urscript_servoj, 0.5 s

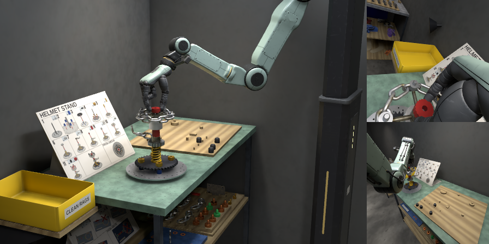R joints -45 23 98 13 -83 -1, 462 501 264, -13 14 -98, 60 80 3, 17, tips 21 30 149, 21 79 150, 8 54 76, -13 51 68. Torso joints 837. Camera -607 2163 763, 47 -84 -27, -87 -49 0
servoj([-0.7931, 0.3942, 1.7119, 0.2353, -1.4414, -0.0227])
rq_move(218)
set_thumb([0.021, 0.030, 0.149])
set_index([0.021, 0.079, 0.150])
set_middle([0.008, 0.054, 0.076])
set_ring([-0.013, 0.051, 0.068])
set_torso([0.837])

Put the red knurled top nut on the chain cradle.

servoj([-0.9956, 0.3657, 1.7551, -0.3553, -1.5078, 0.7695])
rq_move(251)
set_thumb([0.022, 0.051, 0.143])
set_index([0.023, 0.061, 0.145])
set_ring([-0.013, 0.050, 0.068])
